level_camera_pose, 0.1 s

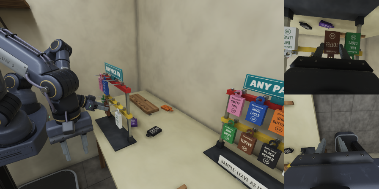R -208 336 354, 0 100 0, -84 0 -54, 40. L -234 403 793, 73 50 47, -54 0 84, 50. Base. Camera 559, -1 38 92, 100 2 0
R448584338500600500416500446040 L442601448573550547446500584050 B500500500

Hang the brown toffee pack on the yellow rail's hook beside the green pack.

L443601449573550547446500584045
